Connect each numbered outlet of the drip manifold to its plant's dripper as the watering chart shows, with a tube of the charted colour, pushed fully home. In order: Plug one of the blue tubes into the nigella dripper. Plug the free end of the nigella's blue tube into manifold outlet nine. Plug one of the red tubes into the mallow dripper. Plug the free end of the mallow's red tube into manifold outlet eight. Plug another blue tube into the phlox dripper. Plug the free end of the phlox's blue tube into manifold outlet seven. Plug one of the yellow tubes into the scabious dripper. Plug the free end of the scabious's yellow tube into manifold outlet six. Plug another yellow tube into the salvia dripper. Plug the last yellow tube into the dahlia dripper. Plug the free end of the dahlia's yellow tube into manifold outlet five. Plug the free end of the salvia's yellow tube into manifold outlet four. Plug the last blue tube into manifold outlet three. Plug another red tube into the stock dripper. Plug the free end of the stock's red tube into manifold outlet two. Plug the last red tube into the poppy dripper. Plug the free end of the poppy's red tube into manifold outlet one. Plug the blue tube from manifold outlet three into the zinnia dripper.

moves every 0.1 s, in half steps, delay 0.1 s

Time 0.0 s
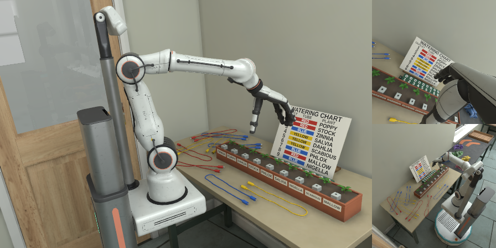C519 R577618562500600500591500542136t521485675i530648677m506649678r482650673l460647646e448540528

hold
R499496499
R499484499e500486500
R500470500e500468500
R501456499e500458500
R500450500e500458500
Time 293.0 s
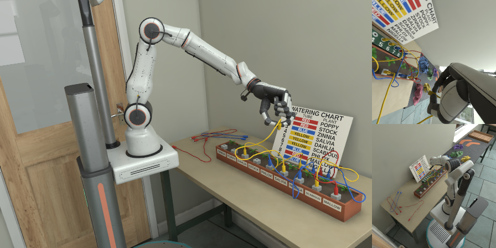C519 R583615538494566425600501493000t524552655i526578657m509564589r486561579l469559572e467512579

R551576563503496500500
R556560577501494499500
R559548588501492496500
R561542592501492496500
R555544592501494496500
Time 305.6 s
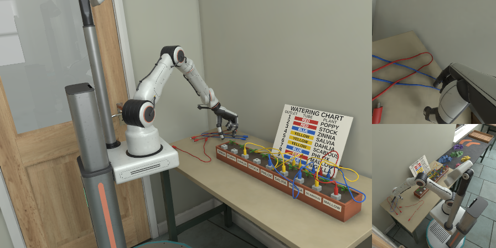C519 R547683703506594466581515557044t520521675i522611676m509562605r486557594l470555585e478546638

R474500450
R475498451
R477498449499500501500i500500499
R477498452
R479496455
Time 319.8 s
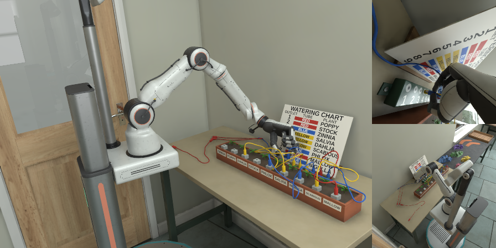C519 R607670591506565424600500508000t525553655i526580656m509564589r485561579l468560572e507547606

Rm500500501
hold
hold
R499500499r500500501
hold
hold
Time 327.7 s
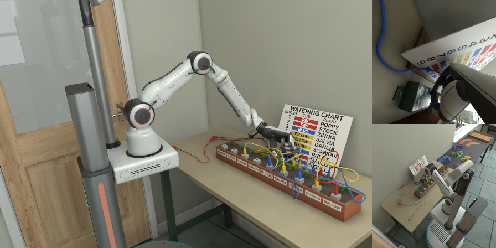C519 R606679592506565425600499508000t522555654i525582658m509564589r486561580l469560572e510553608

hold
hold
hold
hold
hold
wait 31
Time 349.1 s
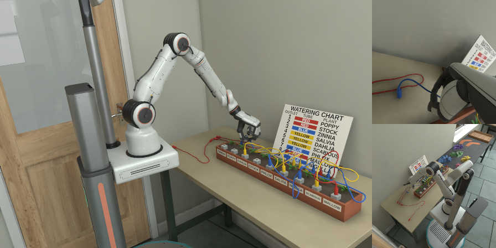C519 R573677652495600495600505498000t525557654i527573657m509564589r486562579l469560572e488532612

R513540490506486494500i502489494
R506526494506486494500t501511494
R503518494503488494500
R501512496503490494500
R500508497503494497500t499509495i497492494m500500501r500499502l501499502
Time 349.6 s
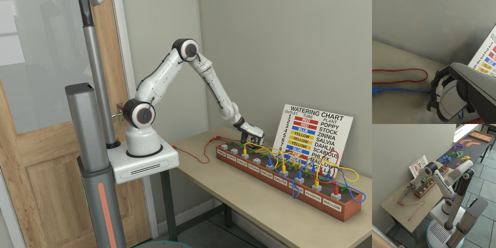C519 R576689650499600499600502509000t527557654i532572657m509564589r486562579l469560572e496538612

Rt498501498i495500497m500499507r500500505l501498505
Rt498493500i495511500m500499508r500497511l501498507
R500496497t499491501i497514501m499498512r500496511l501498506
Rt500491502i497512501m499499510l500499504
Rt500496501i498505500r500499504
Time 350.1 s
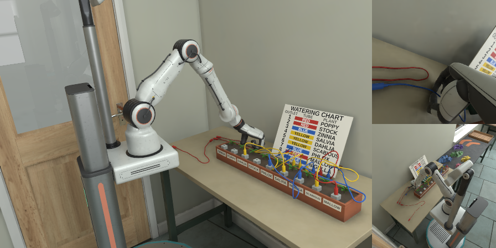C519 R576690649500600500599500513000t525551654i527582656m509562599r486558590l469557579e496539612

Rl500500502
Ri500499500l501500502
Rl501500502
Rl501500502
hold
Rl500499501
Rl500499501
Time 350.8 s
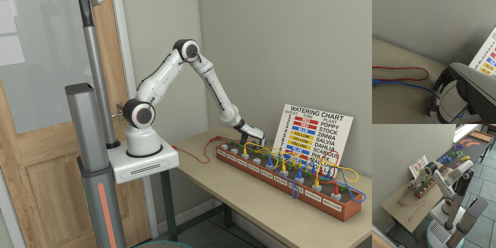C519 R576690649500600500599500513006t525547655i525587657m509561605r486557594l469556584e496539612

R499500499
R499504499
R499506499t500505500i501495500
hold
Ri500495500
Rt500503499i500495500
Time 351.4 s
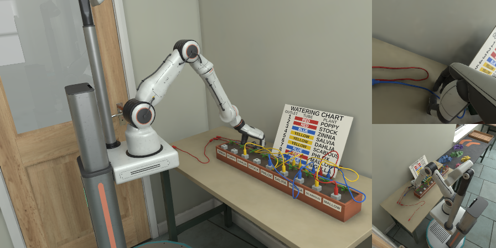C519 R577691649501600500599499513000t525551655i526583656m509561605r486557594l469555584e497539612

Rt500503500
Ri500496501
Rt499503500i500496501
Rt499504500i500496501
Rt500504500i500496501
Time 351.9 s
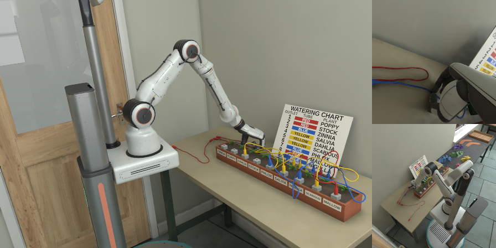C519 R577691650501600500599499513000t524555655i526577657m509561605r486557594l469555584e497539612

Rt500504500i500495500
Rt501505500i501495500
Ri501495499
Rt501504498i501496498
Rt501508495i501491495m500501497r500501497l501501497
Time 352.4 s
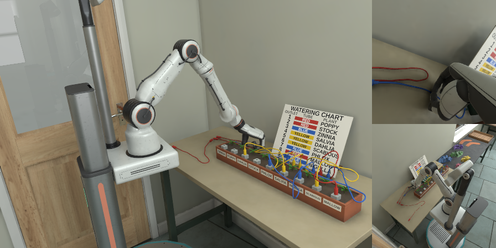C519 R577690650501600500599499513000t524558656i527576658m509561605r486557594l469555584e497539612

Rt502512493i502488493m500500495r500500496l501501496
R496496499t502513493i502487493r500500496
R494486497m500500495r500500496l501501497
R494458500496494499500m500500496r500500496l501501497
R492430503489488497500m500500496r500501496l501501497
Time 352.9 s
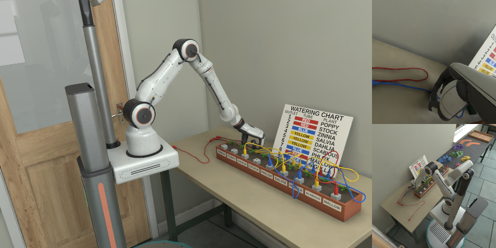C519 R576688649500600499599500513000t524558656i526575657m509562598r486557588l470557579e496538612

R487422507483484497500m500500496r500501496l500501497
R480438512483482497500m500500496r500501496l500501497
R479452516486480497500m500500496r500501496l500501497
R480454514486480497500m500501496r499501496l500501497
R478464520486478497500r499501497
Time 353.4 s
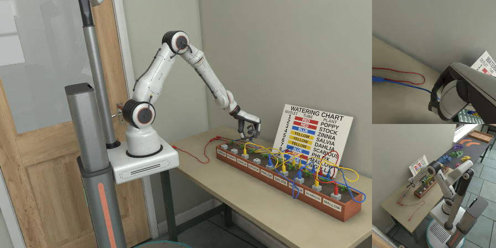C519 R573671652505599486596499529000t524558656i526575657m509562592r486559582l470559574e486528609

R474484524487476496500m500502498r499502498
R485526519491482497500
R504568507497492500500r500502499
R517588500
R521580495
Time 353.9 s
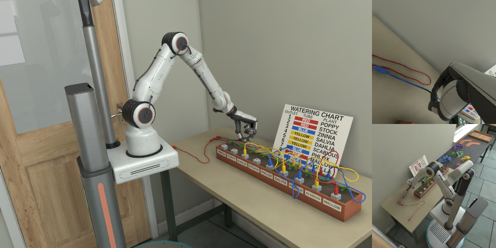C519 R570675656510597479590500543000t524558656i526575658m509564589r486560580l469560572e485530613

R517556494
R507536496
R501520499t502510494i502490494m500499501r500500501l501499501
Rt501501497i501499497m500497505r500500505l502497504
Rt500492499i499508499m500500509r500497511l501497510
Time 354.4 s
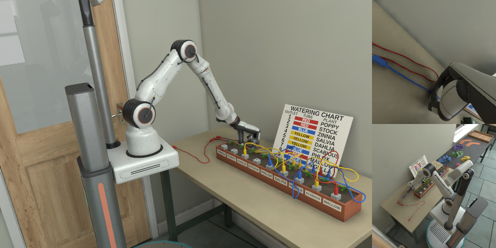C519 R573690656510597479590500543000t524558656i526575657m509563590r486561580l469559573e494539617

Rt500490499i498511499m500499509r500498507l500498506
Rt500490501i498510501l500499503
Rt500495500m500500503r500500503l500500503
Rt500499500i500501500m500500503
Rm500500503r500500503
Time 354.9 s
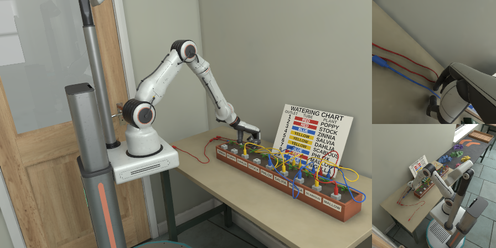C519 R573690656510597479590500543006t524547655i525587657m509562600r486558590l469556582e494539617

Rm499500503r500499502l501500502
Rm499500503r500499502
hold
Rm500500502
hold
R492500506
R482500519
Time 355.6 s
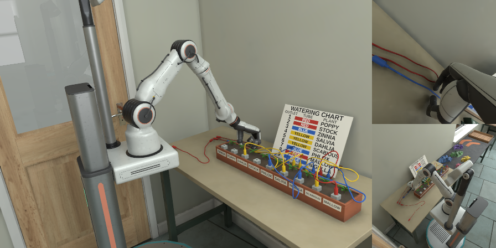C519 R573690656510597479590500543005t524547655i525587657m509561605r486557594l470556585e494539617

R476500527
R476500530
R474500533
R468500536
R464500537
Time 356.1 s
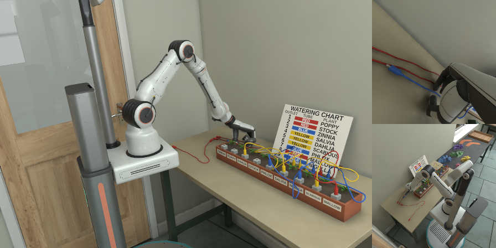C519 R568690663510597480590500543005t524547655i525587656m509561605r486557594l470556585e491540621

R462500539
R462500533
R462500522i499499501
R458500515
R456500513
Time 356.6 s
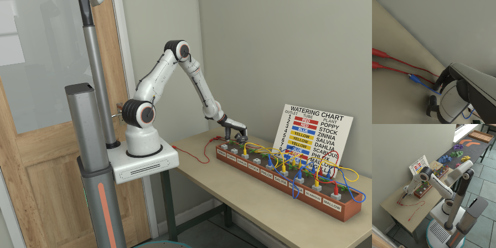C519 R557690674510597480591500543005t524547655i525587657m509561605r486557594l470556585e485540627

R451500508i500499500
R442500500
R453488497
R480468498
R497454503
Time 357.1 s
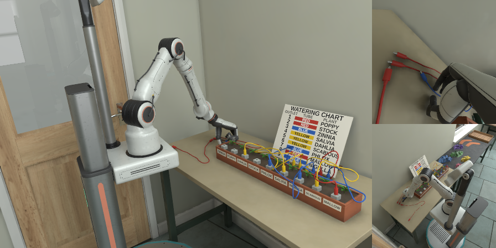C519 R545688676510597480590499543005t524547655i525587657m509561605r486557594l470556585e479536629

R503452503
R501464501
R501482499
R500494497
hold
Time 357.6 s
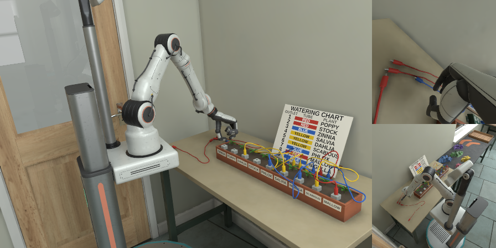C519 R545680677510597480590500543005t524547655i525586657m509561605r486557594l470556585e475531625

hold
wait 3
R499498496
hold
hold
R497496500501502499500t500499500i500500499
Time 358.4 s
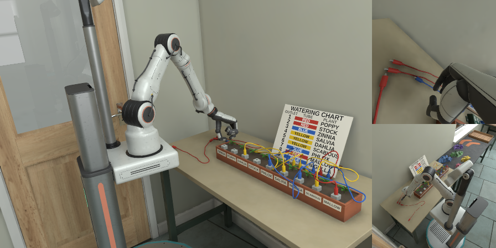C519 R545680677510597479590500543005t524547655i525586657m509561605r486557594l470556585e475531625

R482488513507508498500t500494500i499506499
R465478527517516500500t500493500
R458474532527528498500t500495500
R461478529532538498500
R464484526537542499500
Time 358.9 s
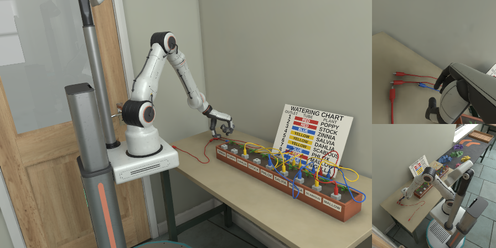C519 R538676684509599493596493527015t524541655i524592656m509562606r486557594l470556585e471529625

R465488522540542499500
R464494518540544499500
R462498513541544498500
R459506511540544499500
R459512508540542499500
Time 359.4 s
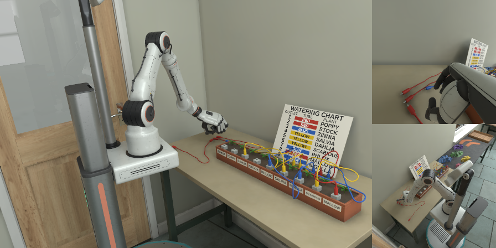C519 R528674691515595526598490482015t524541655i524593656m509562606r486557594l470556585e464528628

R458520504534536499500
R456528499528532500500
R459530496521524501500
R463528498516516501500
R476518496508508500500
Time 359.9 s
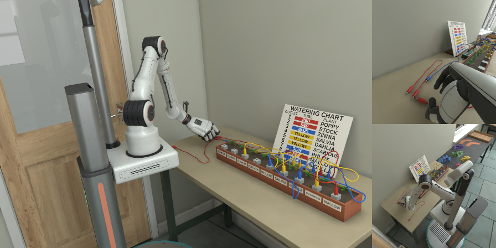C519 R518680693527585545588498452015t524541655i524593656m509562606r486557594l470556585e458533636

R489508497
hold
R501498499500500503500
hold
R500498497500500500500
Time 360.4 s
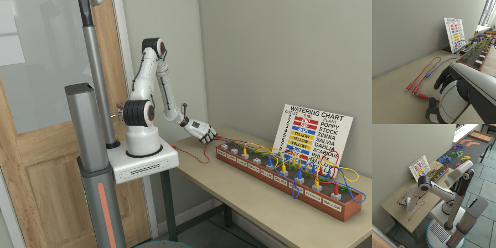C519 R516682693527584547586500450015t524541655i524593656m509562606r486557594l470556585e456535639

hold
R499498499
R501500501
R509508517
R518518534500502500500
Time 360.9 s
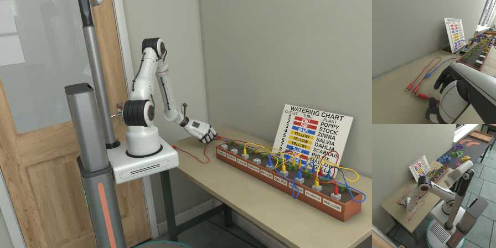C519 R516682694528584546586499450015t524541655i524593656m509562606r486557594l470556585e456535639

R522524541
R522522538500502500500
R513522524
R503520506
R499518496
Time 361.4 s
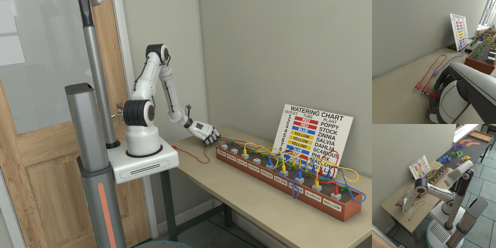C519 R521689703528584546586499448015t524541655i524593656m509562606r486557594l470556585e459543645

R499512496
R499506499
hold
Rt500505501i500498501
Rt500507501i501496501
hold
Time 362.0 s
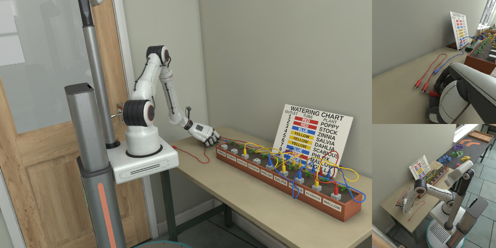C519 R521691703528584546586500449014t525542654i524592656m509562606r486557594l470556585e460545647

Rt499503500i500495500
Ri500495500
Rt499501500i500495500
Rt499502500i501495500
Rt499503500i501495500
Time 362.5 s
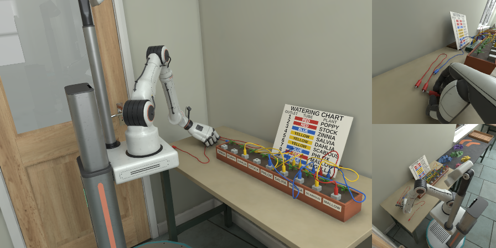C519 R521691703528584546586500449005t526547654i525585656m509561605r486557594l470556585e460545647

Ri500495500
Rt499503500i500495500
Rt499499500i499500500
Rt500505498i501496497m500500498r500500498l500500498
Rt500510495i502491494m500499495r500500496l500500496
Rt500514494i502487493r500500496l501500496
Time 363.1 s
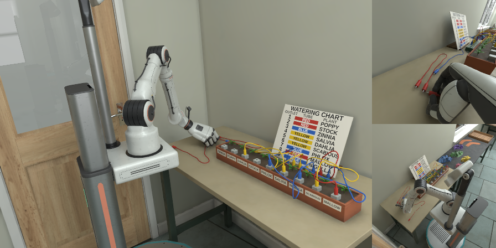C519 R521691703528584546586500449000t526549654i526580656m509561605r486557593l470556584e460545647

Rm500500495r500500496l501501496
Rt500513495m500500495r500500496l501501496
Rt500514494i502488494r500501496
Rm500500496r500501496l500501497
Rm500500496r500501496l500501497
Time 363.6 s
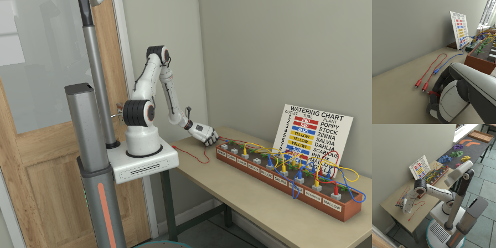C519 R521691703528584546586500448000t526551654i526578655m509561597r486557586l470557578e460545647

R500500494t501516493i503486493m500500496r499501496l500501497
R500494494t501517492i503485492m500501496r499501497l500501497
R500484497t501518492i503484492r499502498
R499470499t501516492i502485492m500502498r500502498l500501498
R500460494501498499500t501512495i502489495m500502498r500502498l500501498
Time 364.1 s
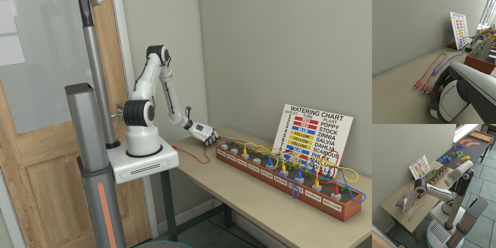C519 R521690703528584546586500448000t525551654i526578656m509562590r486559581l469559573e459544646

R498452476505486489500t500508497i501492497m500502498r500502498
R495448456511472477500
R496448449516464471500t501509496i502491496
R501450453518458470500t501512494i502489494l500500501
R506454456519454469500t502514493i503487492m500500501
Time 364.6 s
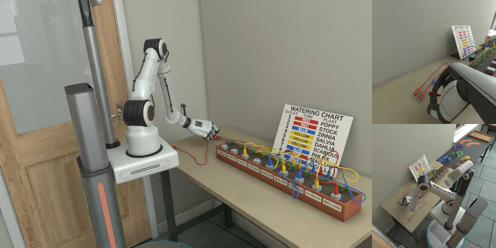C519 R520678697530579554592492461000t525551655i526579657m509564588r486561579l469560571e459536639

R512458459522452469500t502516492i503485491r499500500
R512462462521452470500t502518490i503483490
R511468460519456471500
R511470460518460473500
R508470455517462474500t503519490
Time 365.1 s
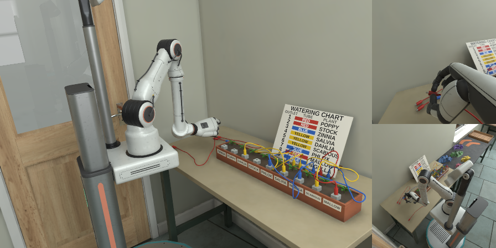C519 R523665686521559578593464502000t525551655i532578657m509564589r485561579l468560572e479539632

R502468446515462473500
R498466439514462471500
R495462431512464470500
R492458422509466467500
R490456415505468463500
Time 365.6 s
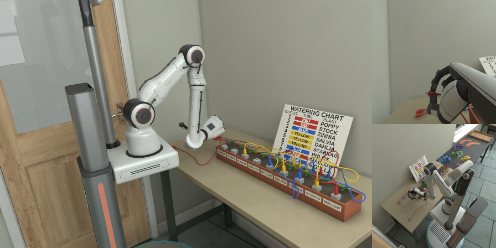C519 R522655673507548588575440527000t524551655i533578657m509564589r485561579l468560572e504545609

R491456411502468460500t505519490
R496456407496468458500
R507456401491468452500
R517462396485470447500
R531470396479472444500
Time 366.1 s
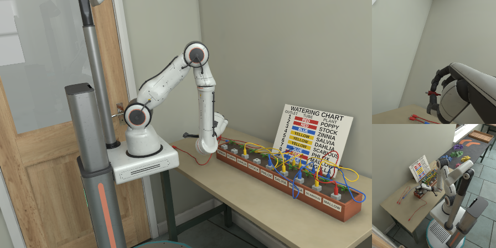C519 R521644649501549587536419545000t525551655i533578657m509564589r485561579l468560572e506538577

R542478399475474442500
R549484403475476442500t506519489i497483489
R555490409474480444500
R561494408471482444500
R564498411469482443500t505519490i502484491
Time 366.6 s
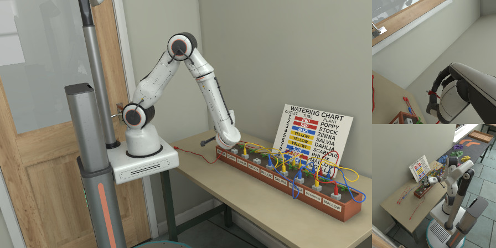C519 R533639621514563576481426565000t526551655i527578657m509564589r485561579l468560572e493528562

R566502411469482443500
R571510413469484443500
R576526415469484443500
R575542428472486448500
R571554444474488455500
